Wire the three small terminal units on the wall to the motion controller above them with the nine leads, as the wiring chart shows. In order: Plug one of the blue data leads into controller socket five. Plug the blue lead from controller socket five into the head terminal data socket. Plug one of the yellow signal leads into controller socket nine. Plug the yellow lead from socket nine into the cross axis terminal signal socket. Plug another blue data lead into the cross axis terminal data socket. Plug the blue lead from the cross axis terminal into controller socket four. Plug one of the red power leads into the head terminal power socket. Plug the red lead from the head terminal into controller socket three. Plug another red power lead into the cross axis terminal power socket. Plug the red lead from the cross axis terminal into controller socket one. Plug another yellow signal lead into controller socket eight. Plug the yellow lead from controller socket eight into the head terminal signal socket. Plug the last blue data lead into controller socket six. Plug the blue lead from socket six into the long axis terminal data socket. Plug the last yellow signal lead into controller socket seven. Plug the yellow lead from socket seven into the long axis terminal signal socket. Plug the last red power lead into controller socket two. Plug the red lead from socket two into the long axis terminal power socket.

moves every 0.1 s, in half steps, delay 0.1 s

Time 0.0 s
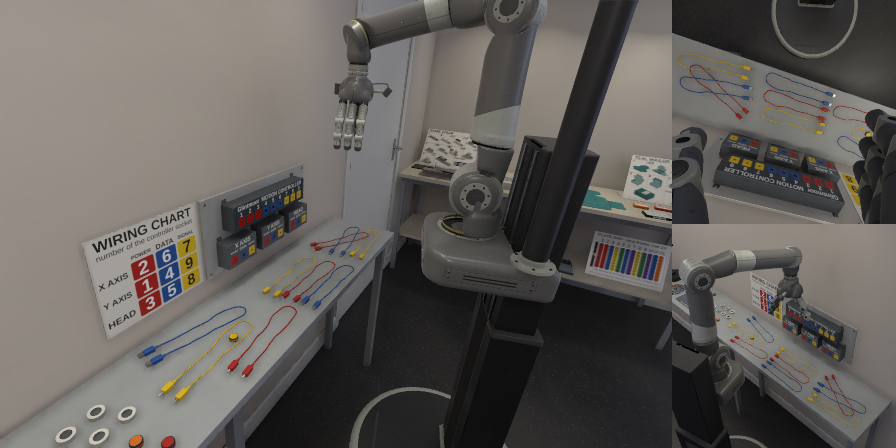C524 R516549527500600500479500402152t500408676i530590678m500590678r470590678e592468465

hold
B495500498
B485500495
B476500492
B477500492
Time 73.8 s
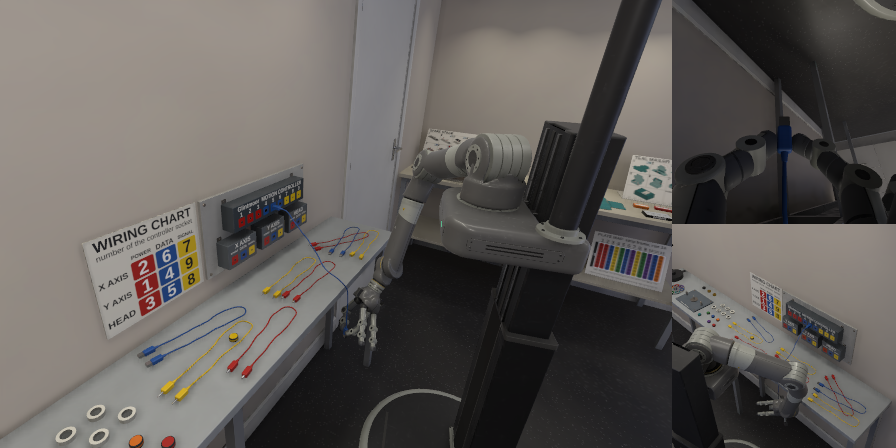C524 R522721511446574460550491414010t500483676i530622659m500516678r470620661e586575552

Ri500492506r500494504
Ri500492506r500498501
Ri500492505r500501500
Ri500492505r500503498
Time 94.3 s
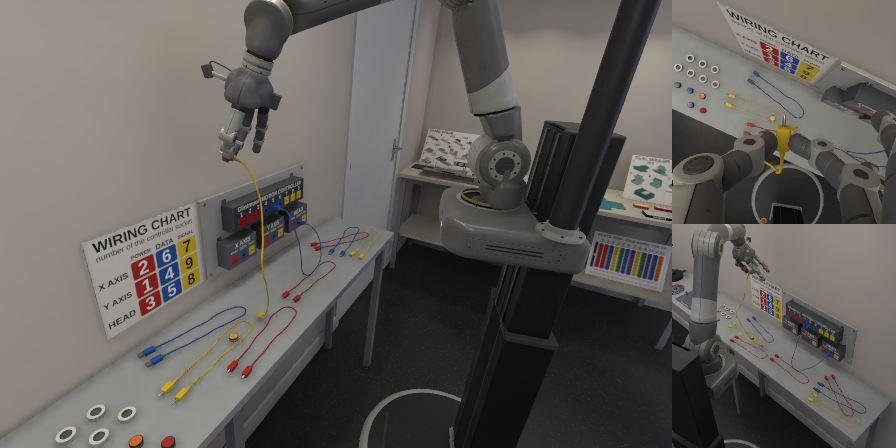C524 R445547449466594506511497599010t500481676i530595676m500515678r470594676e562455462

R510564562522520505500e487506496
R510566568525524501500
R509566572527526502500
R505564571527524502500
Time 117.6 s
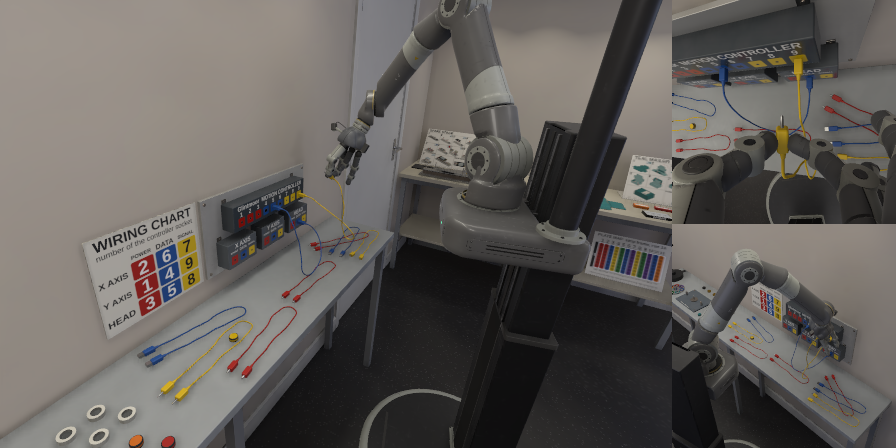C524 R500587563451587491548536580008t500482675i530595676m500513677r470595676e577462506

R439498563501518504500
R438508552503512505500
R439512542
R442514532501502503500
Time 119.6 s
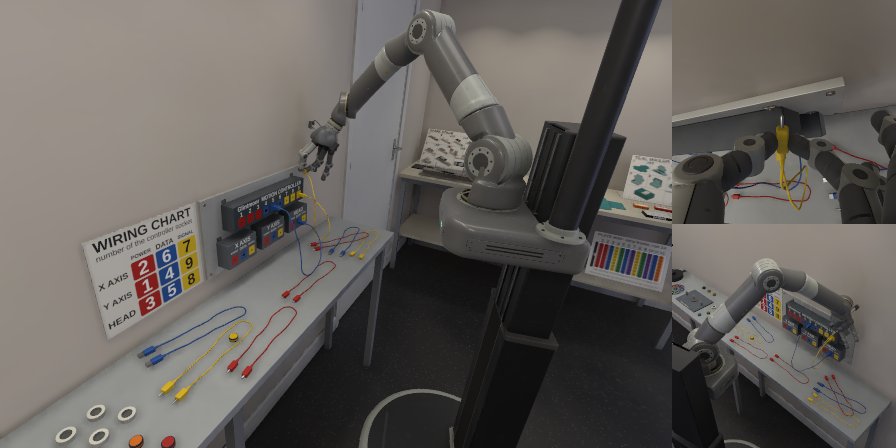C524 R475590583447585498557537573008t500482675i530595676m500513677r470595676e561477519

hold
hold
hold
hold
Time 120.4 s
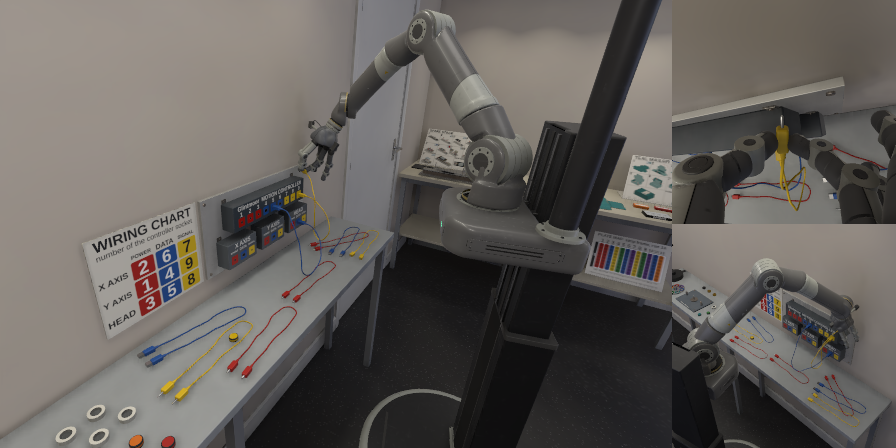C524 R475590583447585498557537573008t500482675i530595676m500513677r470595676e561477519

R499508496500508500500t500505498m500492497r500499500
R498510493500508500500
R499508496500508500500
R499508497m500493497
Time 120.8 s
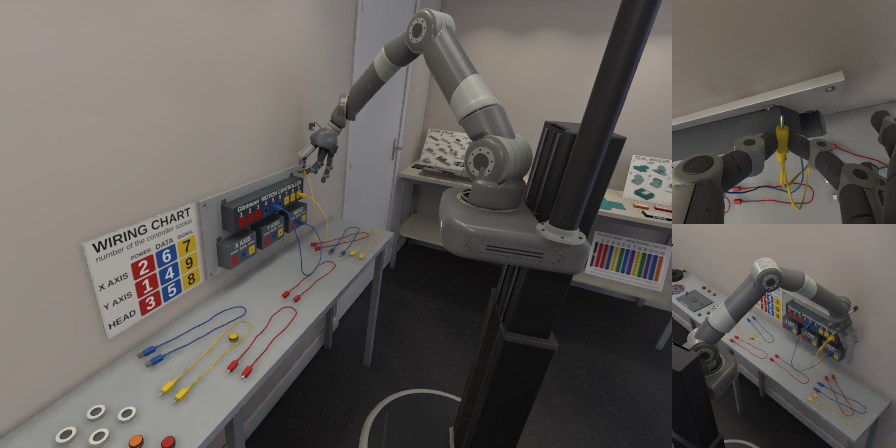C524 R475592583447585501560537571009t500482675i530595676m500513677r470594676e561476518

R496508499
R494508500
R494506500t500504499
R496506501m500493498
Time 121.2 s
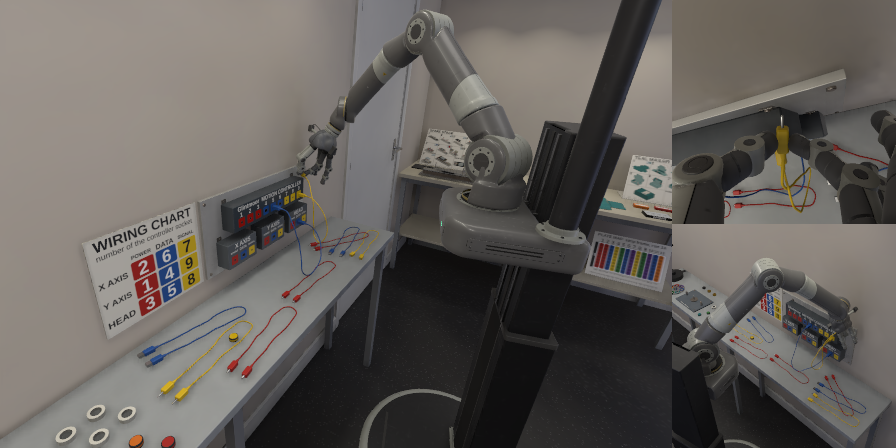C524 R474593582447585501562537569009t500482675i530595676m500514677r470594676e560477518

R496506501
R494508500
R496506501
R498506499508504509500
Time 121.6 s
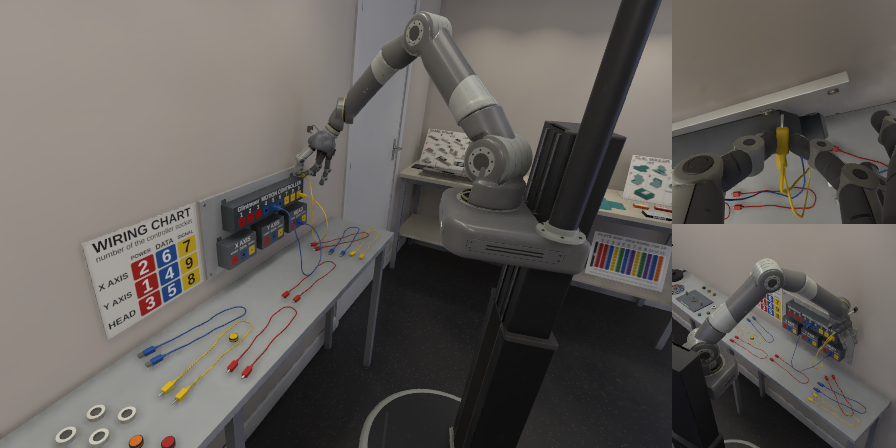C524 R473595583447585501562537569009t500481675i530595676m500514678r470594676e559478518

R499504497516510517500
R502504494516510517500
R503502497514508517500
R501504498514508517500
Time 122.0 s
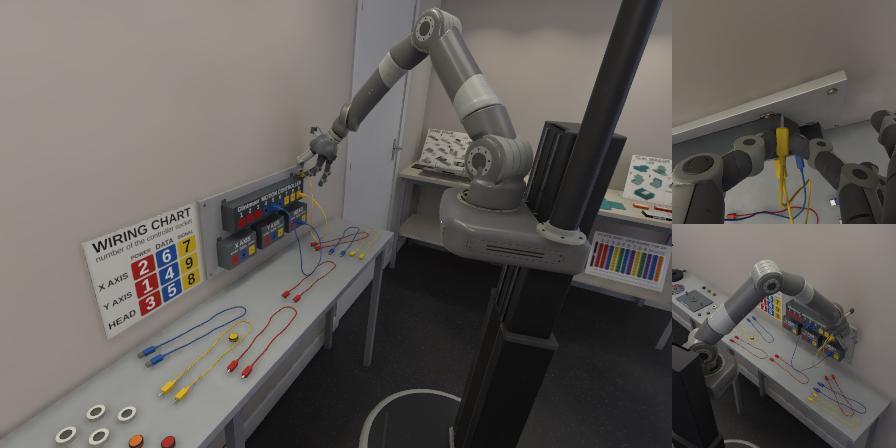C524 R473595582439578513561537570009t500481675i530595676m500513678r470594676e566476520

R501510496510508514500
R502518494508506509500
R499510496506504508500
R501506496504502508500m500492497
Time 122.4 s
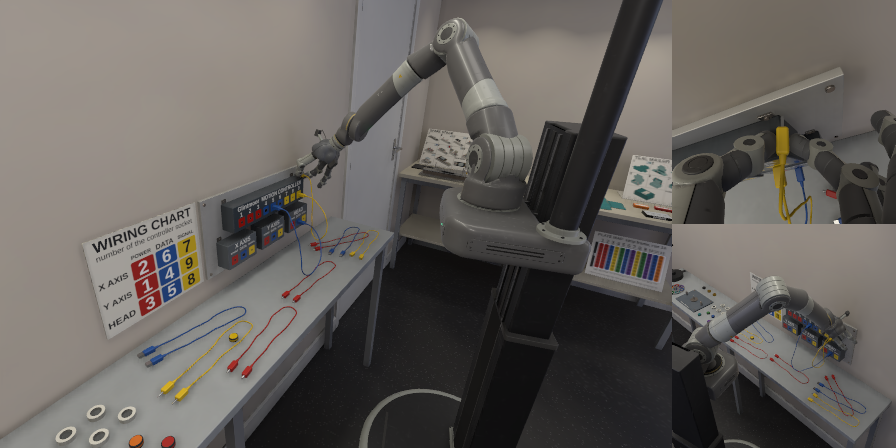C524 R473596582433571522562537569009t500482675i530595676m500513678r470594676e583481531

R499508496505502506500e592586568
R499504497506504506500e584594560
R499500502508504509500
R499502504508504509500
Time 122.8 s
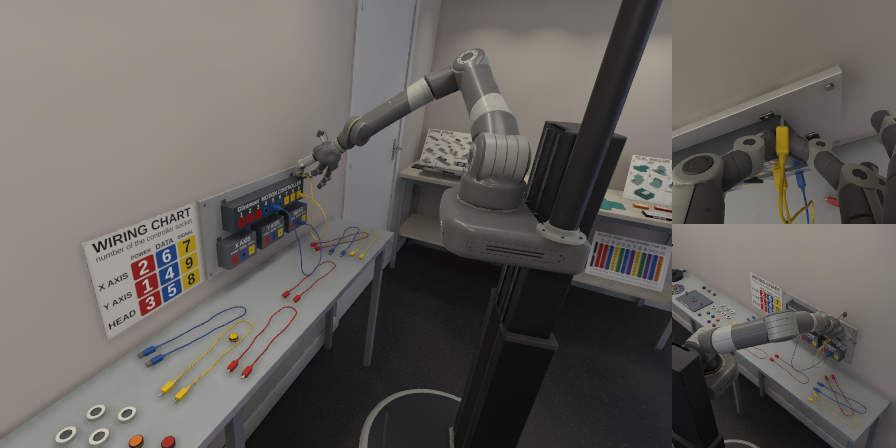C524 R473597581430566527562537569008t500482675i530595676m500512677r470594676e603497545

R497500501508504509500
R499502497510506514500e540580527
R501506498515510519500e547606529
R501506498520512523500e549622526
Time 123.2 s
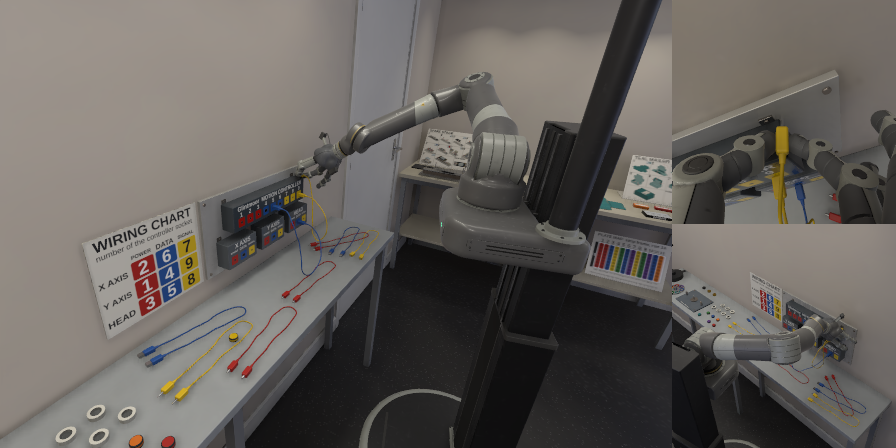C524 R473597582427558535562537569009t500481675i530595676m500513677r470594676e612512551

R499508497523514528500e534630519
R497508495523514528500e524622512
R495504494515508519500e509580505
hold
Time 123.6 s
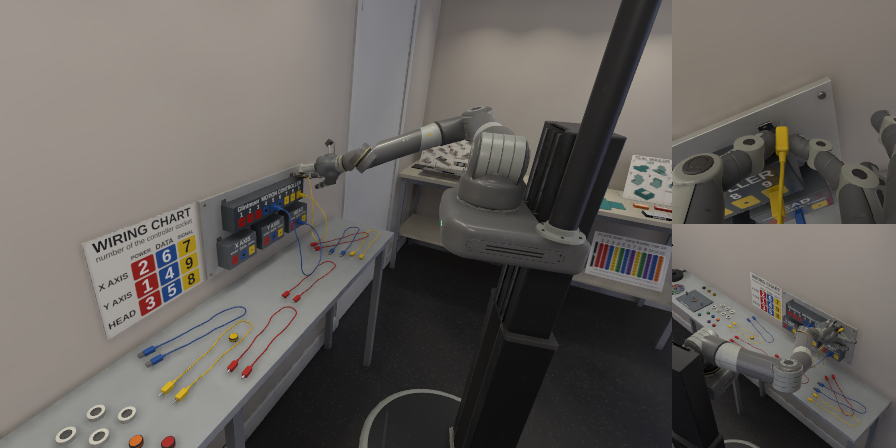C524 R473597582422538550562537569009t500481675i530595676m500513677r470594676e620537555

hold
hold
hold
R510496495t500509497i500503499m500489496r500503499
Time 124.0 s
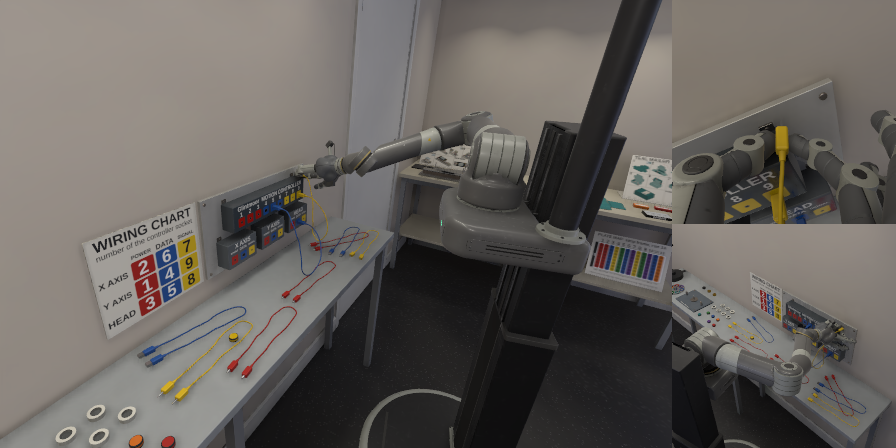C524 R473597582421536551562537570009t500481676i530595676m500513677r470594676e620541555

R523490488t500518492i500507497m500475488r500507497
R537484476499498496500t500528486i500506497m500461476
R547486462501496490500t500530484i500501499m500458472r500502500
R553504445503492478500i500497501m500457473r500498501
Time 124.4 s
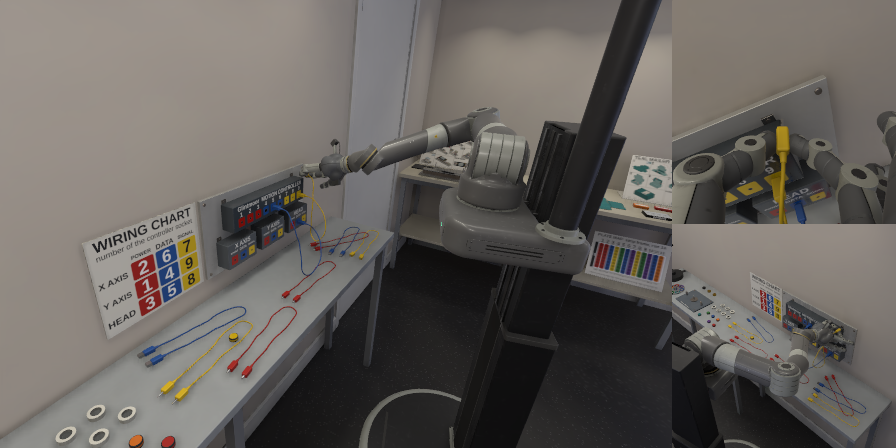C524 R479595578422538550562536570006t500483675i530600674m500512677r470600674e625537554

R555522431502488465500i500496502r500496502
R557532425504488459500i500497502r500496502
R554536420505488456500t500528485i500497502r500497501
R545544418509490457500e431402479
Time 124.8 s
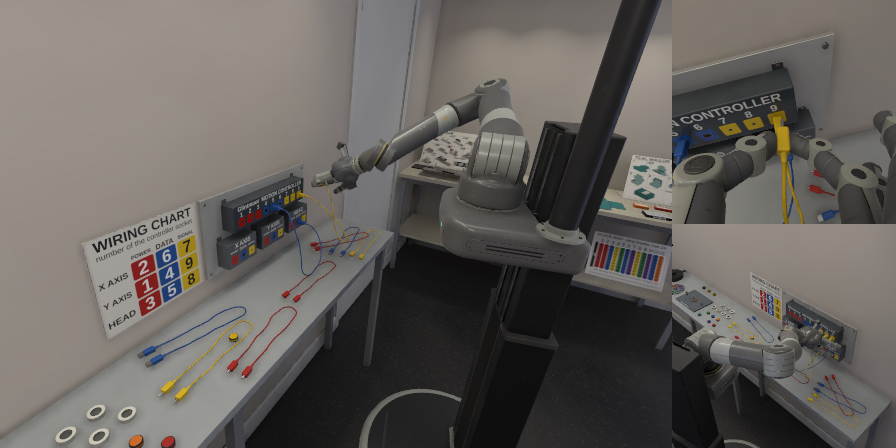C524 R492600562430555545562518576006t500483675i530597675m500512677r470596676e625516550

R532556418513490458500e409440490
R511566426520492464500e382484507
R491572436526494470500e364524520
R471578445530494478500e349564522
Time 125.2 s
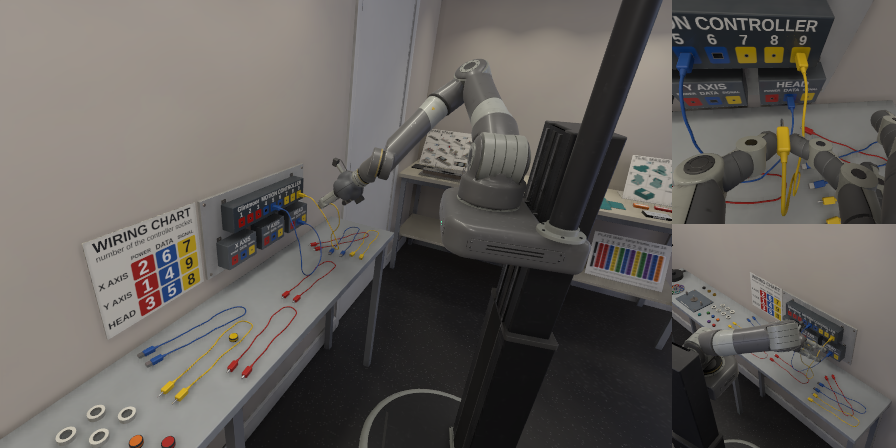C524 R497613545444567549558491581006t500483675i530595676m500512677r470595676e607504548

R454582452532492485500e347590515
R445582460533492489500e355604503
R439578468531492493500e373604492
R436562484525492495500
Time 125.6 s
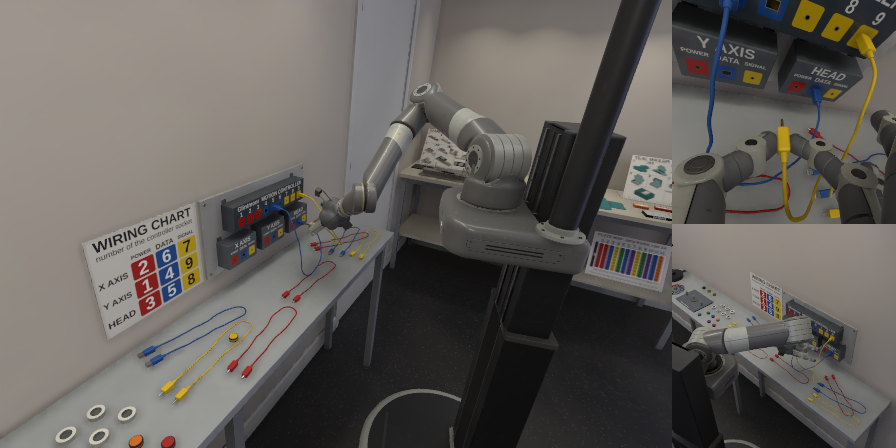C524 R487631536447560560551466579006t500483675i530595676m500512677r470595676e575522552

R437546501515494498500
R441530515506498500500
R447520521
R458512520e485510493
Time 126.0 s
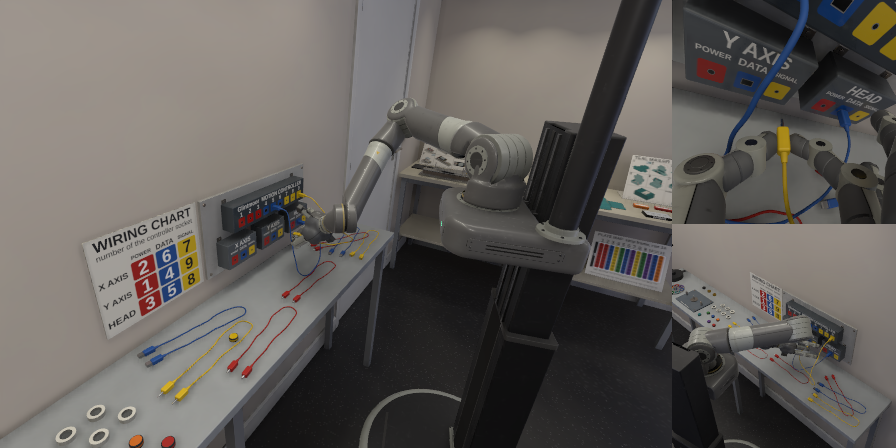C524 R473640538446554565548457576006t500483675i530595676m500512677r470595676e558535548

R471508514
R485504508
hold
hold
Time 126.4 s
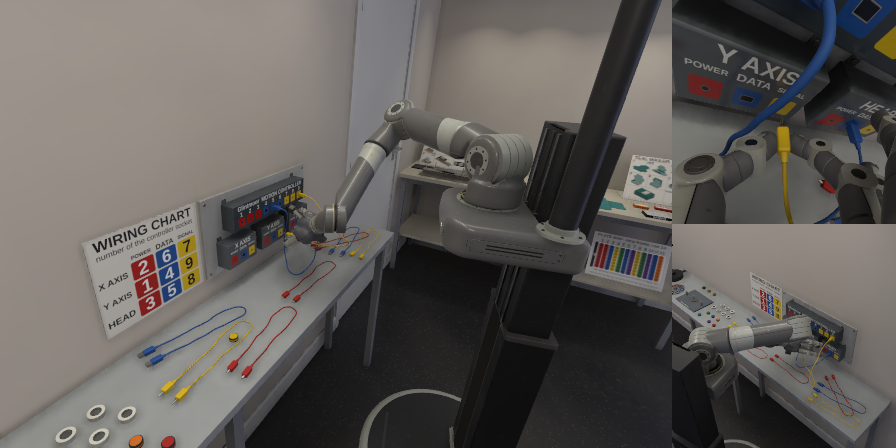C524 R468642541446554564548457576006t500483675i530595676m500512677r470595676e556537547

hold
hold
hold
hold
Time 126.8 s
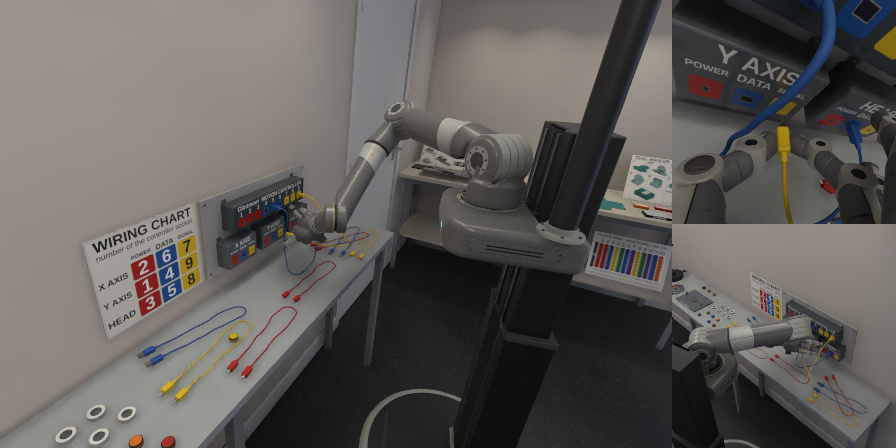C524 R468642541446554564548457577006t500483675i530595676m500512677r470595676e556536547

hold
hold
hold
hold
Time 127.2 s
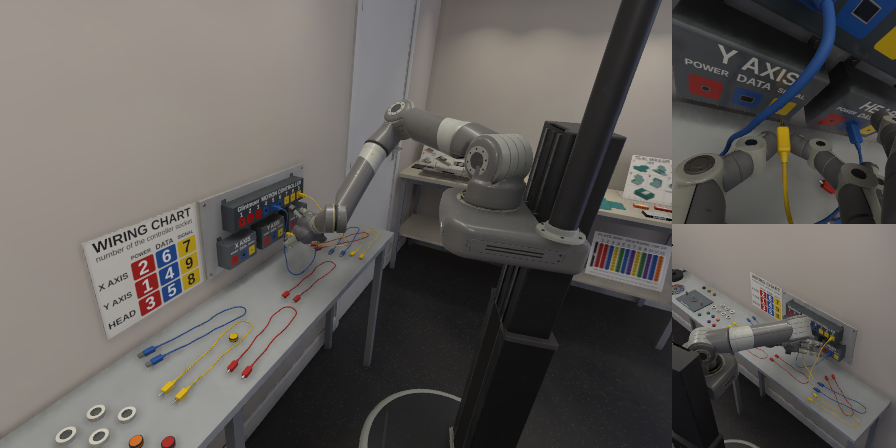C524 R468642541446554564548457577006t500483675i530595676m500512677r470595676e556536547

hold
hold
hold
R497500501
R496502501503498503500
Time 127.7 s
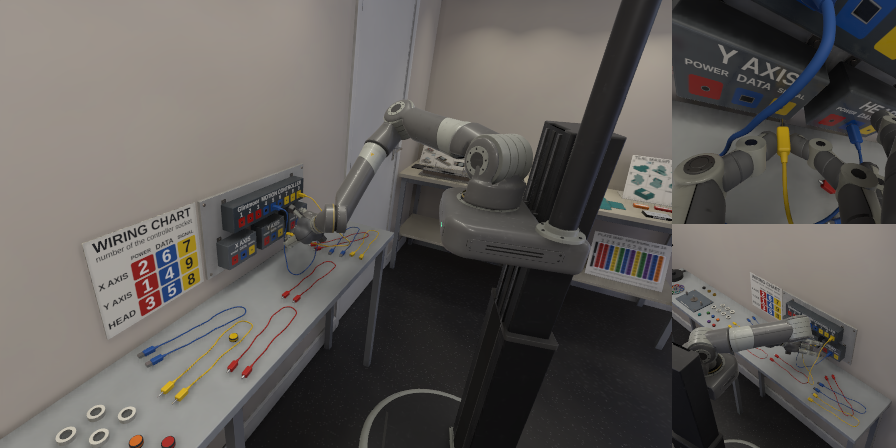C524 R468642541446554564548457577006t500483675i530595676m500512677r470595676e556536547

R495502503505498506500
R497502503503498505500
R497502503502496507500
R496504501504496508500
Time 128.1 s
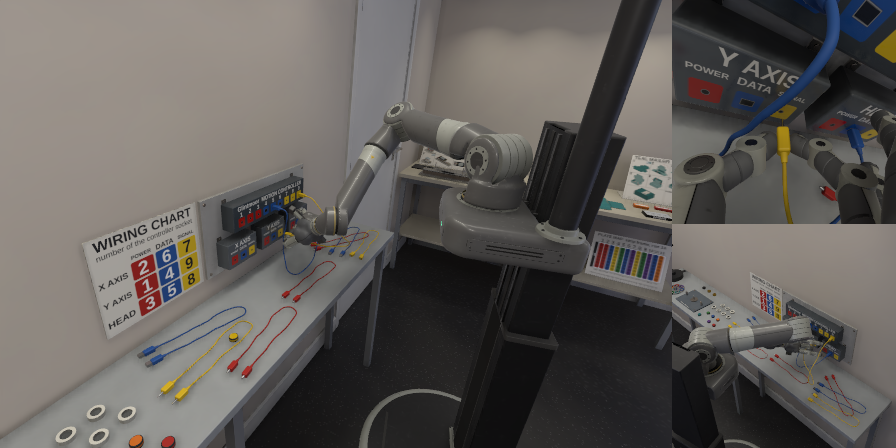C524 R466642541443551564548457576006t500483675i530595676m500512677r470595676e556538547

R495504503505498506500
R493502502505498506500
R492500504503498505500
R492500504
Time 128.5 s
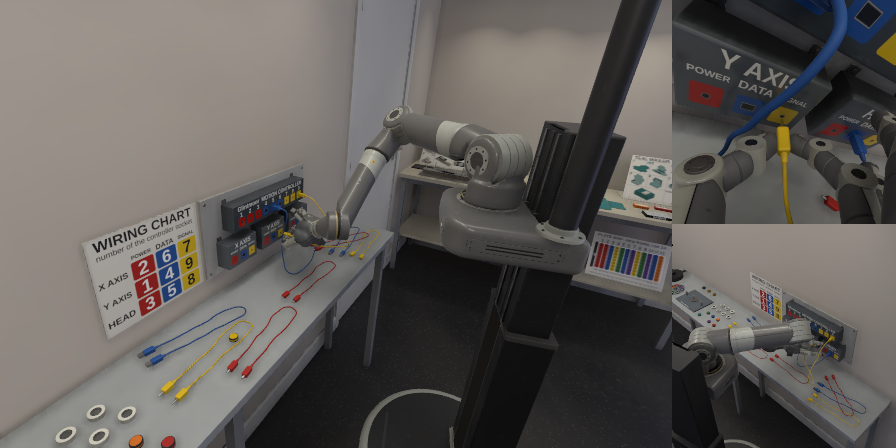C524 R465643542439546565548457576006t500483675i530595676m500512677r470595676e556541547

R492500504
R491500503
R487500507
R487500507
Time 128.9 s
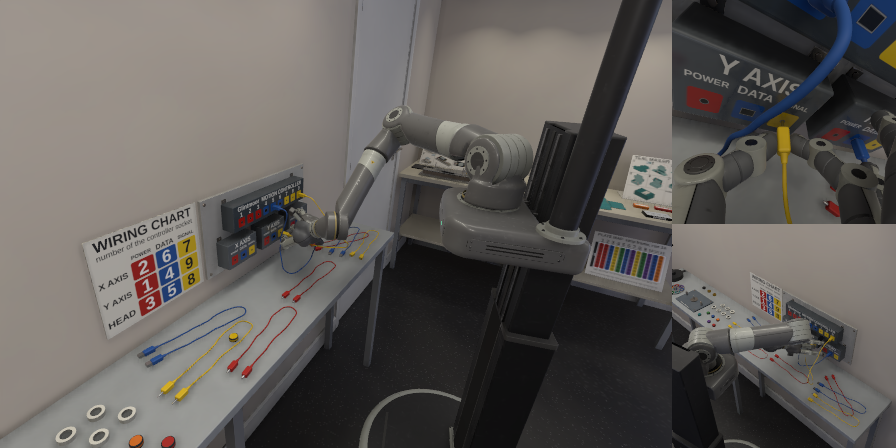C524 R463643543439546565549457576006t500484674i530595676m500513677r470595676e555541547

R487500507
R487500507
R484500510
R482500511
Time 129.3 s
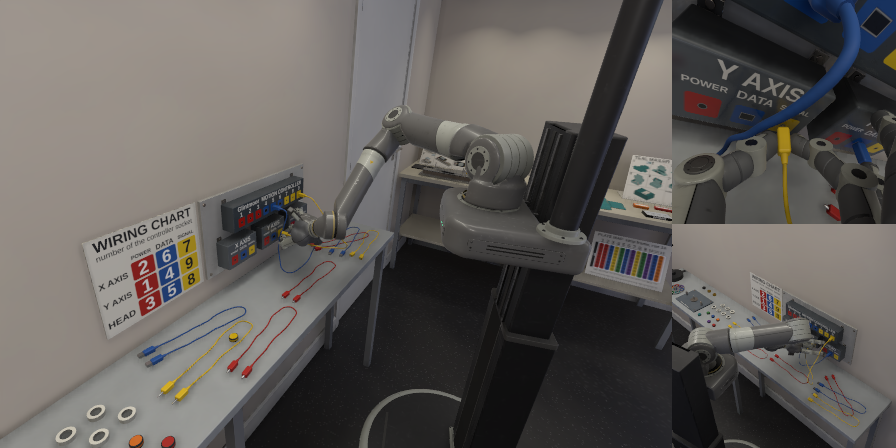C524 R462643543439546565549457576006t500484674i530595676m500513677r470595676e554541547

R479500512
R479500512
R497502501
R499500502
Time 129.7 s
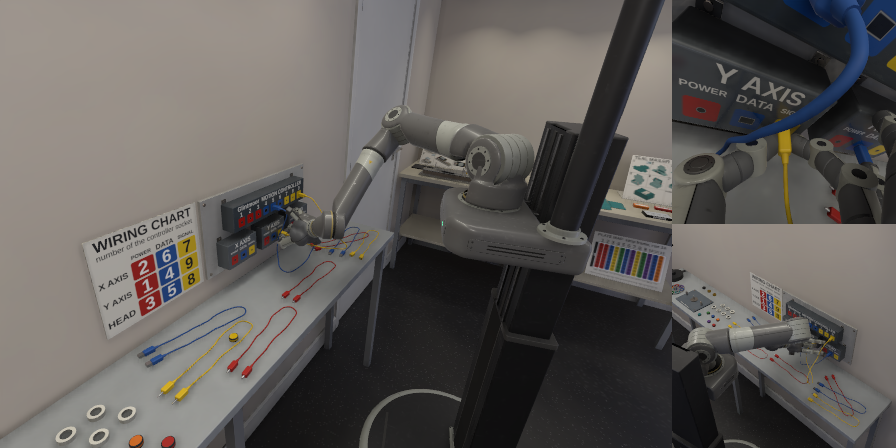C524 R461642544439546565549457576006t500484674i530596676m500513677r470595676e554541546

hold
hold
hold
hold
hold
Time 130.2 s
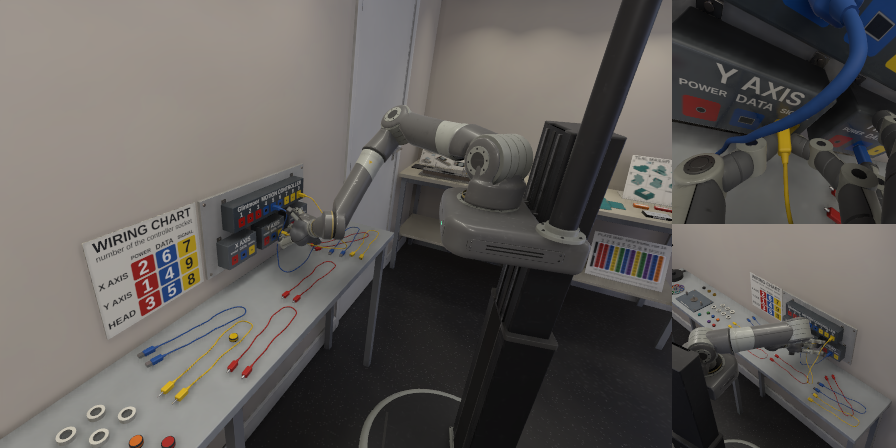C524 R461642544439545565549457576006t500484674i530596676m500513677r470595676e554541547

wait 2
R499502502t500527486i500499500
Rt500520491i500505497m500467481r500508497
Rt500506498i500520488m500488494r500520489
Rt500496501i500519489m500504500r500523486
Rt500495502i500521486m500506501r500518488
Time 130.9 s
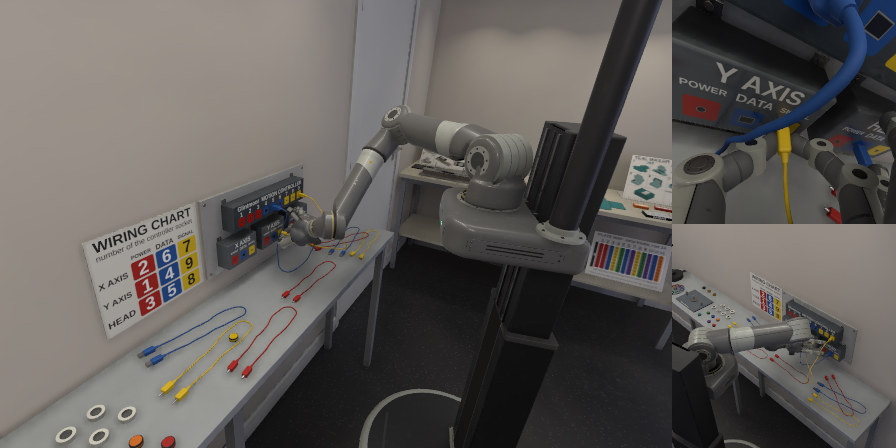C524 R462642544439545565549457576007t500483674i530606670m500514677r470607670e554541547

Rt500495502i500514489m500506501r500514489
R500498500t500495502
R507488492t500495502i500505496m500501500
R518480483t500495501
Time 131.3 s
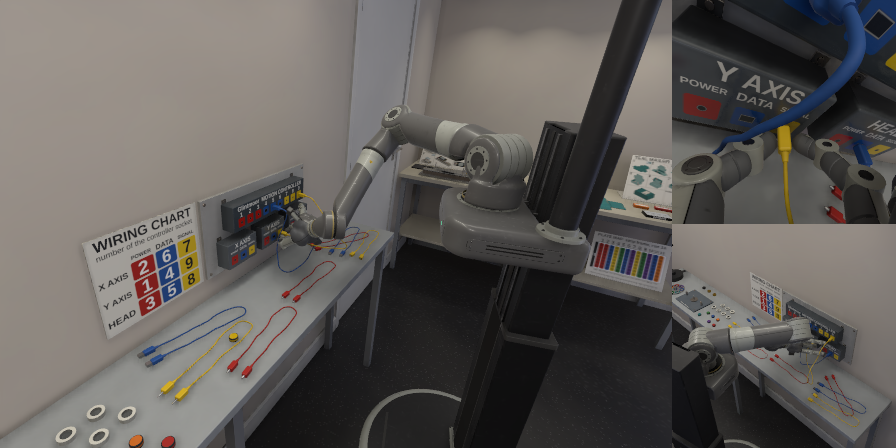C524 R462642543439546565549457576017t500480676i530623658m500520678r470623658e554541547

R539478470499502497500t500498500
R559478460496504492500m500501500
R576482452493506489500e522488509
R586486451492508487500e527488513
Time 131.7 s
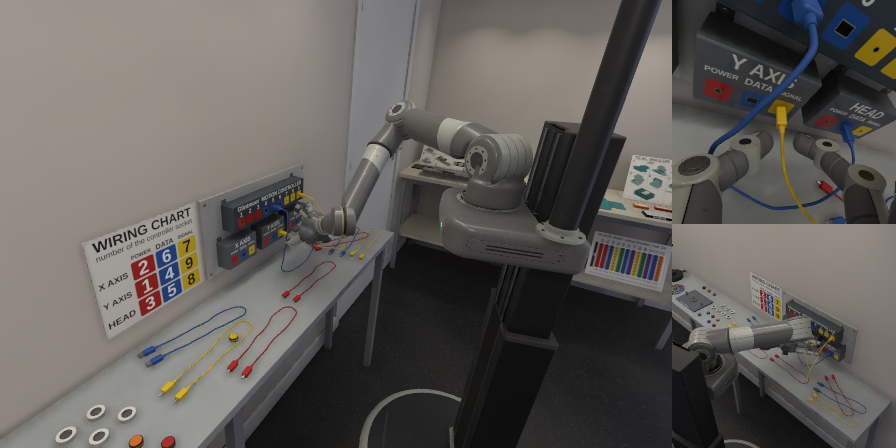C524 R472637536442549564548457577020t500477676i530625657m500520678r470625657e557537548

R599488466487504481500m500501500e545464516
R604486482480498477500e572430518
R601488504476492476500e595406513
R592490520475488473500e608390502
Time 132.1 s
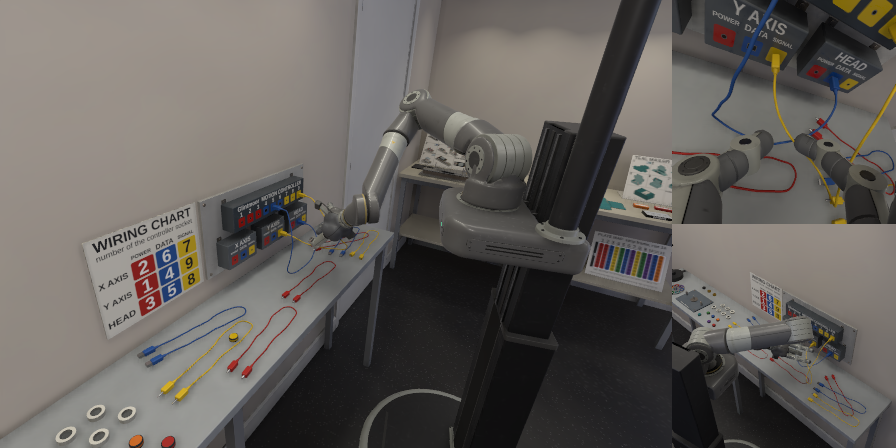C524 R494635529450565557543461582021t500477676i530625657m500521678r470625657e568528551

R584492526473484471500e612390489
R576492526476478469500e611402480
R568496530477474472500
R556500534481470473500
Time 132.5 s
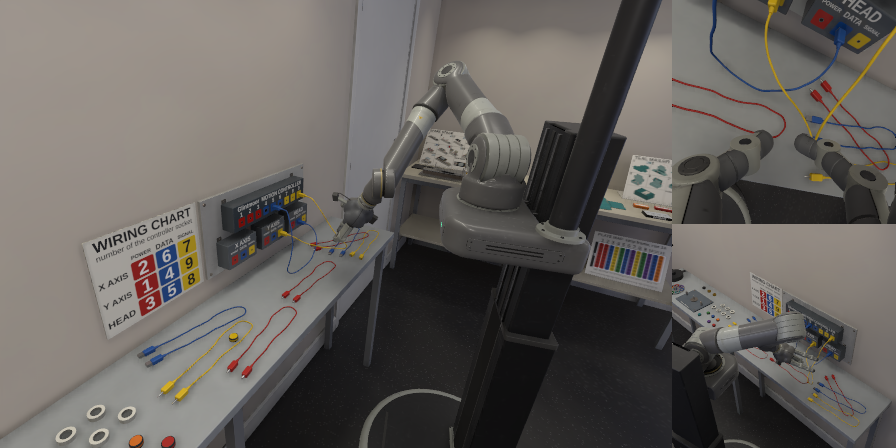C524 R512634534459583538523469592021t500477676i530625657m500521678r470625657e592506549

R543502536485466474500
R528504538486464477500
R515506538489462482500
R510506536492464485500
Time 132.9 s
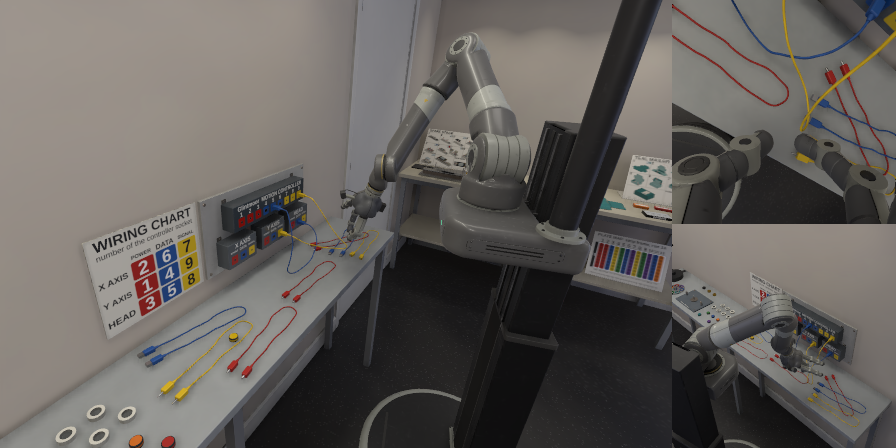C524 R521635541468593519493478597021t500477676i530625657m500521678r470625657e596488539

R503506530495470490500
R497506524498474493500
R497506522498476493500
R495506524498478493500
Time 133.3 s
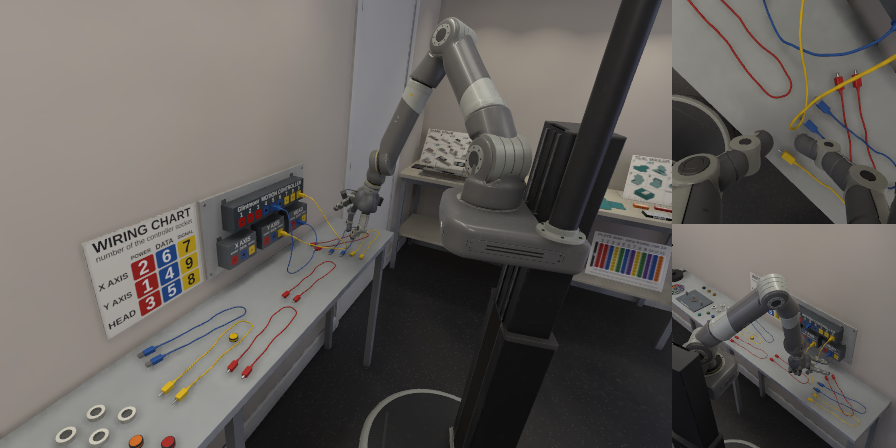C524 R522637547471595508469482593021t500477676i530625657m500521678r470625657e580480530

R493506523500476494500
R492510531499466489500
R492514539500458487500e423524478
R488518545500452485500
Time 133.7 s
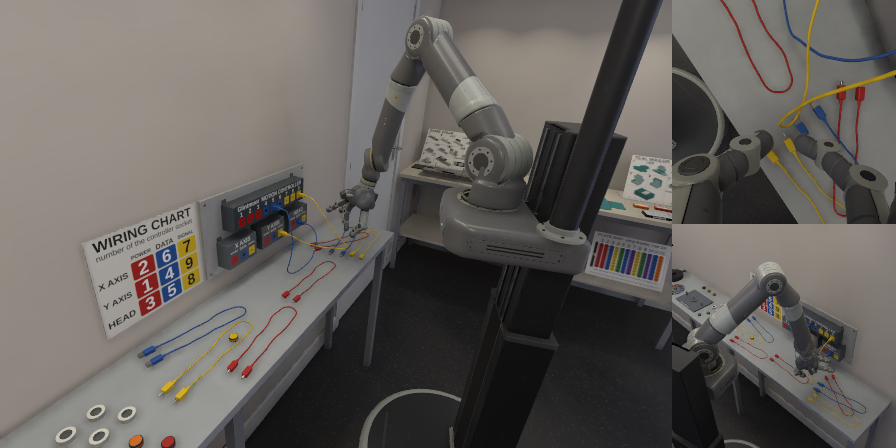C524 R520638554475597501447486583021t500477676i530625657m500521678r470625657e561480522

R491520548500446485500
R490522547502446486500
R488528545504450487500
R489542534505460491500
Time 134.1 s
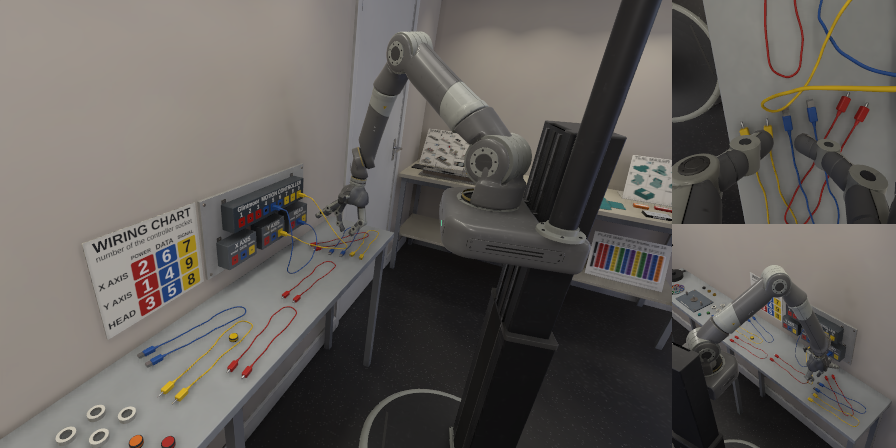C524 R519642563486599494420492559021t500477676i530625657m500521678r470625657e550489522

R493556523504472495500
R496552513503486497500
R499536504503496499500
R500518500
